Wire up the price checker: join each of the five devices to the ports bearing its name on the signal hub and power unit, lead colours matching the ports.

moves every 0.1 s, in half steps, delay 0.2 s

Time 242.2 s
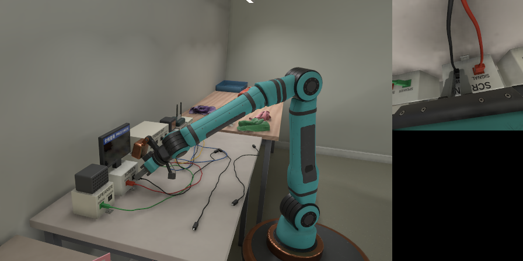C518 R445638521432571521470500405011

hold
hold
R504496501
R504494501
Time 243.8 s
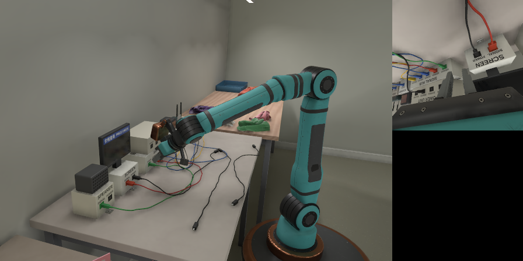C518 R465620530445571544437499422022

R563470588501546499500
R564478590500546500500
R566486592500548500500
R569492592501548498500
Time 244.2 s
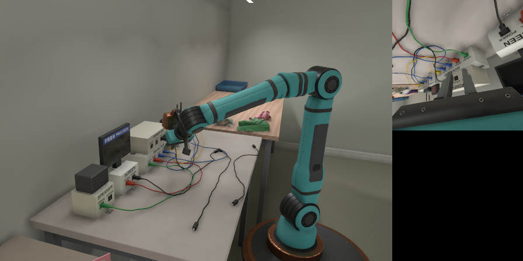C518 R476614545459571558418499443022

R568496592503548499500
R568500593503546499500
R568500594501546498500
R569500594500548498500
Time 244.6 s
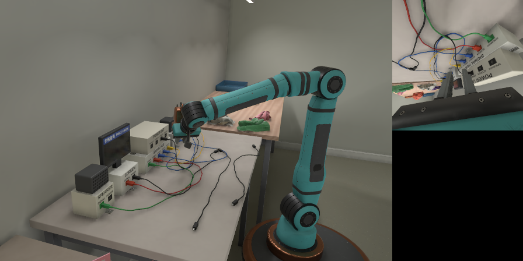C518 R487612561477571567405499468022

R568502592500548500500
R566508590502548500500
R565516588500546500500
R563526586500546498500
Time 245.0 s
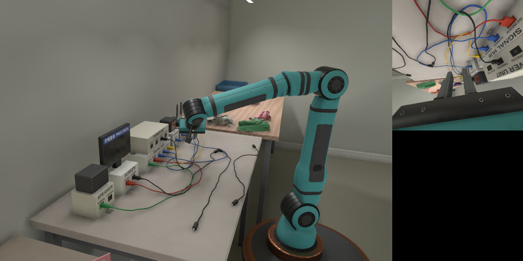C518 R499612577497571570400500496022

R563534584500546498500
R561542583502548500500
R561546580502548500500
R559550578502546499500
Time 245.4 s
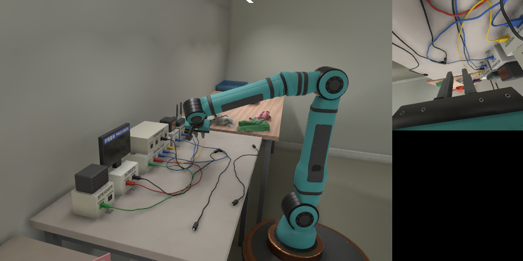C518 R510617592517571568403500524022

R554546569499540498500
R545540560499534498500
R534528543500526500500
R523518528502518499500
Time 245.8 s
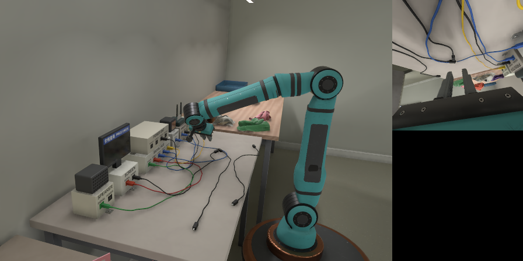C518 R520625605535571561413500550022

R513508515
hold
R504498502500500500500
hold
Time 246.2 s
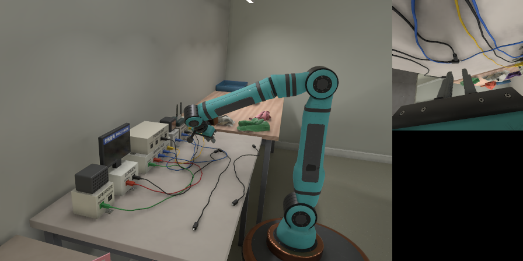C518 R524629611543571556420500560022

hold
R508510507
R514524515
R526546528
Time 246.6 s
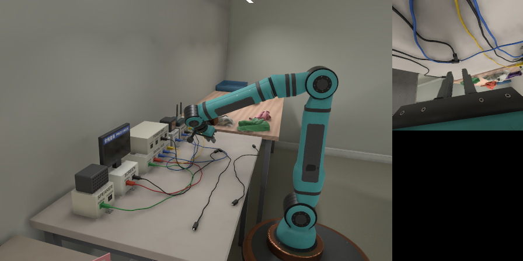C518 R524629612543571556420500560022

R533560537
R532566536
R524560529
R515544516
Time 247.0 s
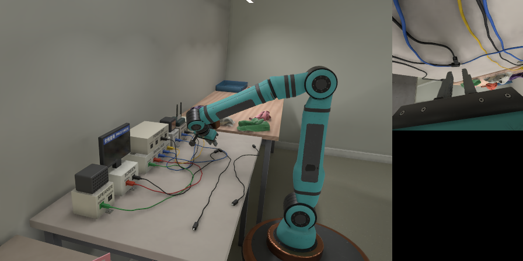C518 R528636616543571556420500560022

R510528510
R505514504
hold
hold
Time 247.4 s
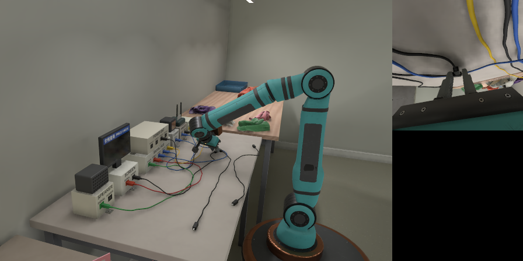C518 R531645620543571556420500560022

hold
R502498499500500500478
hold
hold
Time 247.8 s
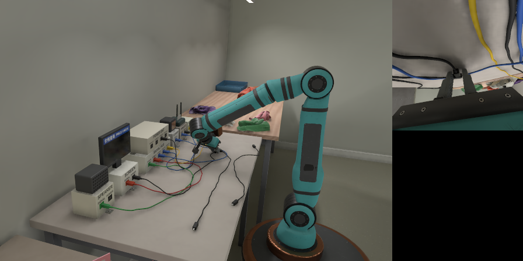C518 R531646620543571556420500560021

hold
R503496500
R502486499
R502472499501498502500
R500448497501490502500
R498426497500478500500
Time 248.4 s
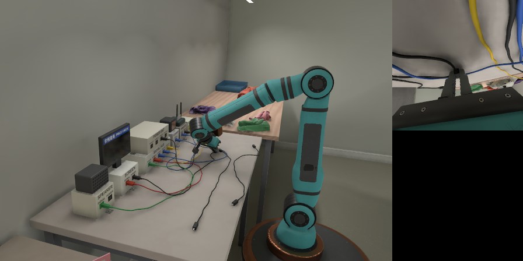C518 R531646620543571556420500560011

R498414497500468500500
R494414494500460500500
R489422490501456502500
R482430482501454502500
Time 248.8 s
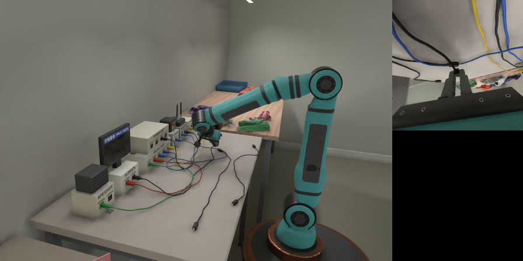C518 R531635619536571561414500551011

R472440475500454500500
R463448466500454500500
R454458459500454500500
R448464453500454502500
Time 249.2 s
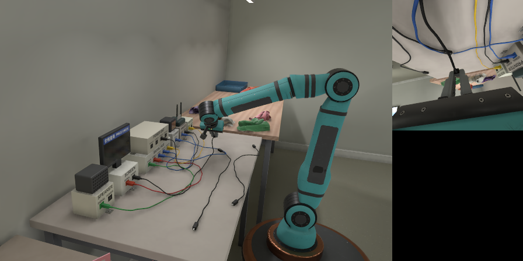C518 R528622617518571568403500526011

R445468448500454502500
R443472447500456502500
R443478447500456500500
R442484447500454500500
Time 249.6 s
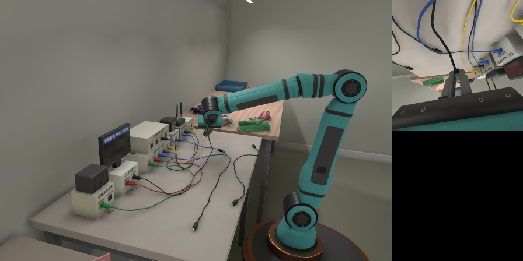C518 R518616609499570571400500498011

R442490445500454502500
R441496444500454502500
R440500442499454502500
R440504443500454500500
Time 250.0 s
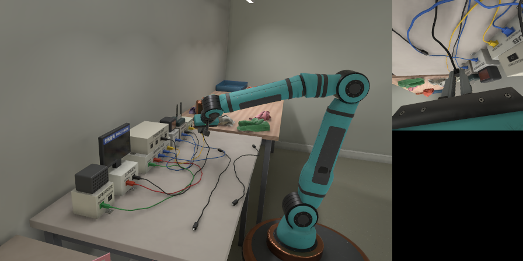C518 R508613600480570568404500471011

R440506444497454501500
R439506441497454501500
R440506442499454502500
R439504442499454502500
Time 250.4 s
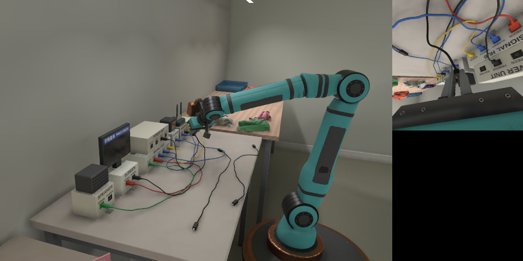C518 R497613590462570560416501446011

R439506445499454502500
R439506448500454500500
R439510455500454500500
R441514465498456501500
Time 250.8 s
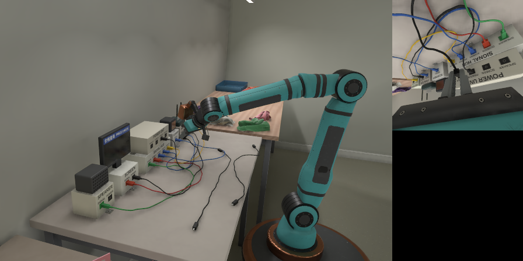C518 R486614579447570547434500425011

R443518482498460501500
R448520497498464501500
R451518508498472501500
R453516513499480503500
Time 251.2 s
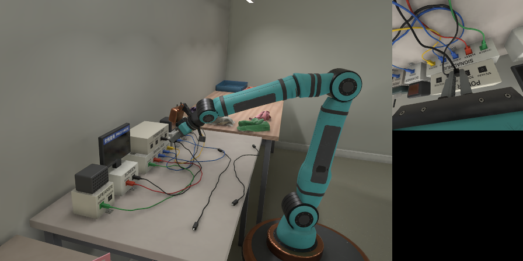C518 R475617573436571531457501410011

R464508511501488502500
R475504508
R489498504500498500500
hold
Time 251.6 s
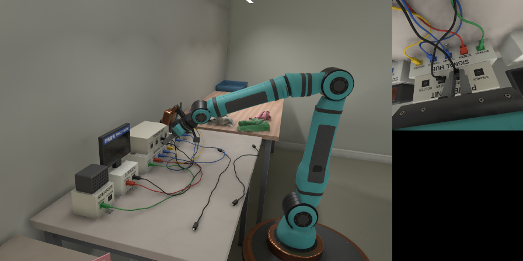C518 R467620574432570521470500405011

hold
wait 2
R500496500
R498496501
R494496502
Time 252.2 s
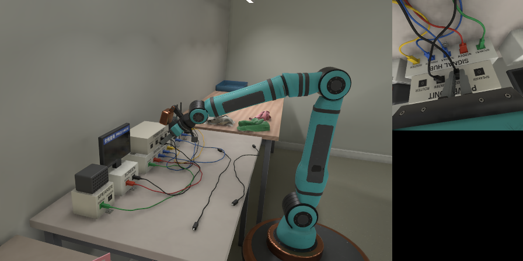C518 R465620575432570521471500404011

R490498503
R489498503
R489498504
R489496504
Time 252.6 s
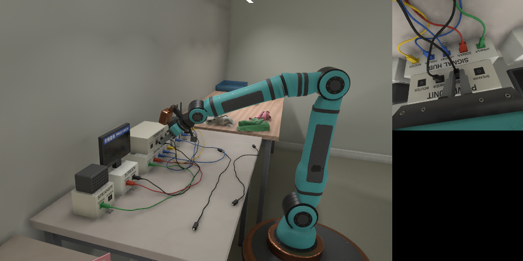C518 R464620575432571521471500404011

R487496504
R485496505
R483496505
R479496506
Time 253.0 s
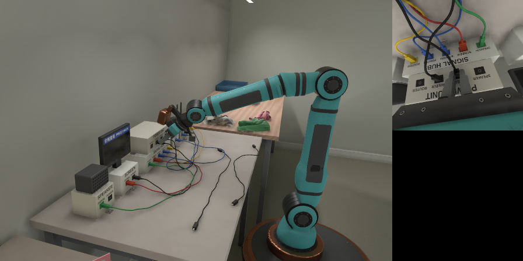C518 R462620576433571521471500404011

R479496506
R481496506
R479496506
R500498500501500502500
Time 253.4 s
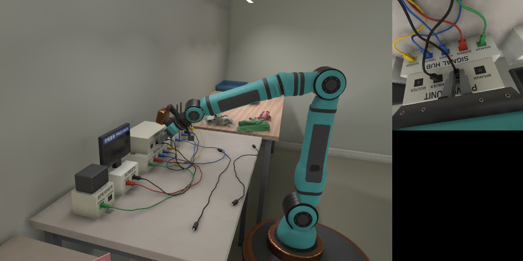C518 R461620576434572520471500404011

R500498500501500504500
hold
hold
hold
